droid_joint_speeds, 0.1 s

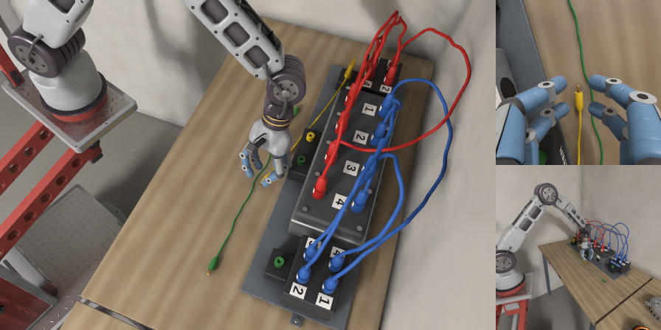R joints 70 36 99 -21 50 -150, 420 -554 62, -28 -4 -96, -7 100 -2, 24, tips 18 -20 146, 18 20 147, -18 20 147, -18 -20 147. Torso joints 361. Base. Camera 30 -827 852, 41 34 -85, 64 -77 1

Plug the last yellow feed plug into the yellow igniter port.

[-0.01, 0.03, 0.00, -0.04, 0.01, -0.07, 0.81, 0.000, 0.000, 0.000, 0.000, 0.000, 0.000, 0.000, 0.000, 0.000, 0.000, 0.000, 0.000, 0.000, 0.000, 0.000, 0.00]
